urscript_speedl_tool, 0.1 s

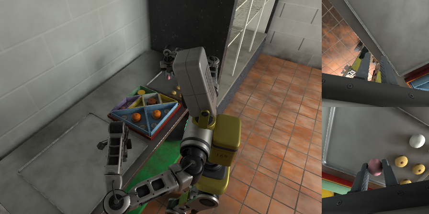R 39 947 1262, 0 100 0, 100 0 8, 29. L -188 900 573, 0 100 0, -14 0 99, 22. Base. Camera 1031, -1 70 71, 100 1 0

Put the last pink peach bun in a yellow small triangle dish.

speedl(in_tool([-0.112, -0.171, -0.028, 0.01, 0.01, -0.15]), a=5) # right
rq_move(191) # right
speedl(in_tool([0.000, 0.000, 0.000, 0.00, 0.00, 0.00]), a=5) # left
rq_move(205) # left
set_base([0.000, 0.000, 0.00])
